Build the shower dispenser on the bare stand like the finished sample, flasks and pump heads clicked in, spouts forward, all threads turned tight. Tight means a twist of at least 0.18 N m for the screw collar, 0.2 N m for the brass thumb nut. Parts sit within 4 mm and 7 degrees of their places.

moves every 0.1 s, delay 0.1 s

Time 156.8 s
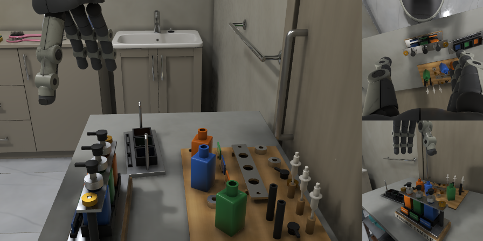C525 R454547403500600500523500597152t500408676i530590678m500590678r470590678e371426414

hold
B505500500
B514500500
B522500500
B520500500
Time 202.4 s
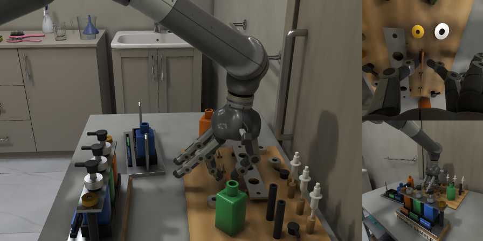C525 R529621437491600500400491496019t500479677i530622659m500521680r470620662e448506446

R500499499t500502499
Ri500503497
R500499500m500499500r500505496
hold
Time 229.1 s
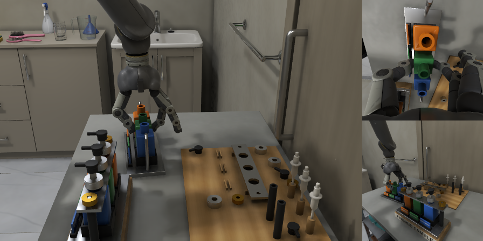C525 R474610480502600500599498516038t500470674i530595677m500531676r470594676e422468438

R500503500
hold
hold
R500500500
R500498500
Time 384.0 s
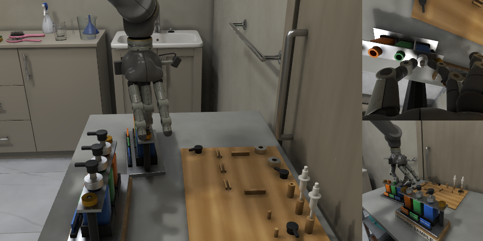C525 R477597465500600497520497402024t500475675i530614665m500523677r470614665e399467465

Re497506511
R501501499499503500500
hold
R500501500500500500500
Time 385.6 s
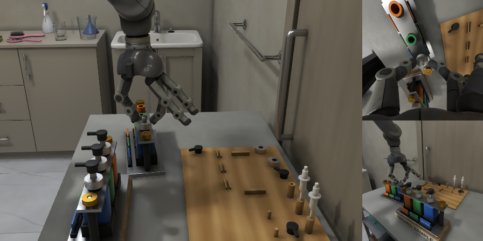C525 R477595465504600499598496479029t500473676i530624658m500525678r470621661e402461452

R500500499500448500500
R499500500500449500500
R500500499500449500500
R500500499500449500500
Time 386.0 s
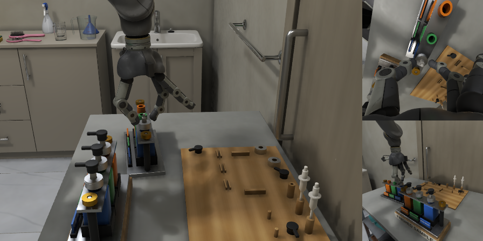C525 R477595466503600502582496557029t500473676i530625657m500525678r470621660e405459444

R500500500500449500500
R500500500500449501500
R500500500500449501500e507502491
R500500500500449500500
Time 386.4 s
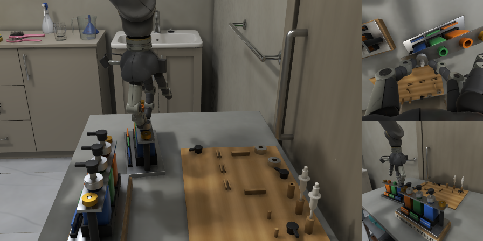C525 R477595465501600503517497598029t500473676i530625657m500525678r470621660e409459437

R499500500500448500500
R500500499500447500500
R500500499500446500500
R500500500500446500500
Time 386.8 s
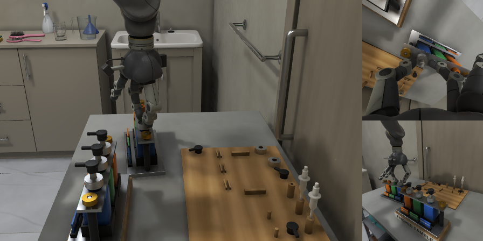C525 R477595465498600503441497581029t500473676i530625657m500525678r470621660e412460432

R500500501500446500500
R500500500500457500500
R500500500500479500500
R500500500
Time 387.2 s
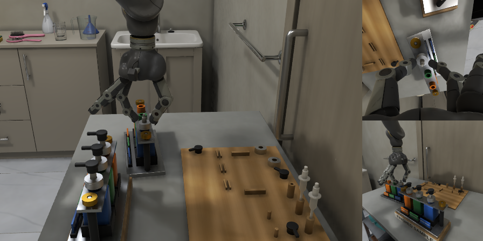C525 R477595465497600501401497517029t500473676i530625657m500525678r470621660e415461427

hold
hold
R500504500t500502499m500497499r500504497
R499507500500504500500t500506498i500497502m500490497r500502499
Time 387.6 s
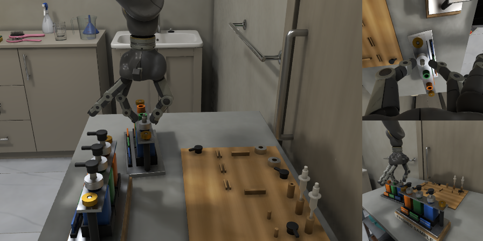C525 R477595465497600501401497512029t500473676i530625657m500525678r470621660e415461427

R499505500500523500500t500503500i500499500m500496499r500503497e499500509
R500501500500543500500t500504499i500497503m500494498r500499501e494498513
R500501500500552500500i500496504r500498502
R500502499500554500500r500498502
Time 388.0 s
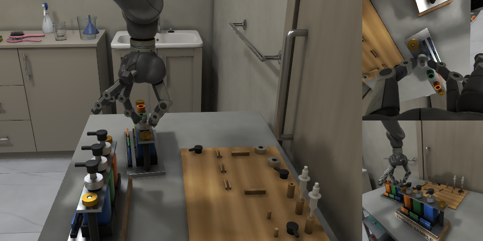C525 R477597465497600502410497544025t500474675i530623658m500522677r470622660e414461430

R500501500500555500500i500497503m500495499
R499501500500555500500
R499501500500554500500
R500501500500554500500
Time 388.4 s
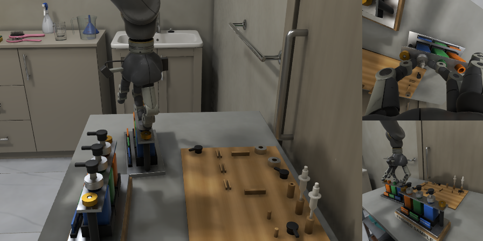C525 R477597465499600503472497596024t500474675i530618663m500522677r470619662e411460435

R500502500500555500500r500499500e491500517
R499501501500555500500
R499501501500554500500
R500502500500554500500
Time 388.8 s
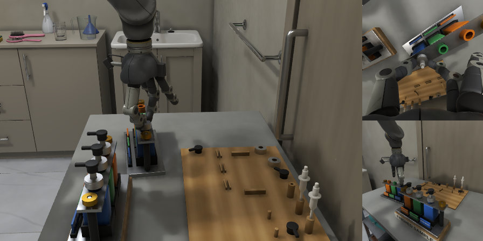C525 R477597465502600502552497585024t500474675i530617663m500522677r470616665e407460441

R500502500500554499500
R500502501500554499500e491503521
R500502501500554500500
R500501500500551500500
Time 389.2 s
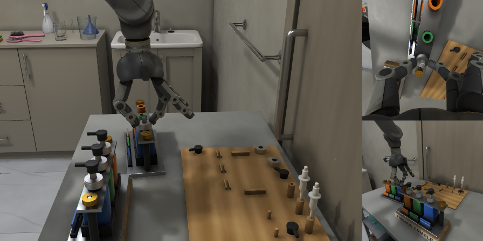C525 R477597465504600500598496520024t500474675i530617663m500522677r470613667e404461449

R500501500500532500500
R500502500500511499500
hold
R500502499500500500500
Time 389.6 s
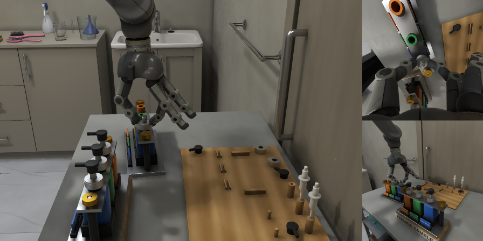C525 R477597465504600499596496472025t500474675i530617663m500522677r470613667e402462454

R500501499t500503499i500501499m500496499r500505496
R500495500t500501500m500499500r500502499
R500489500500497500500t500499500i500501500m500501500r500501500
R500491500500481500500t500497500m500503500
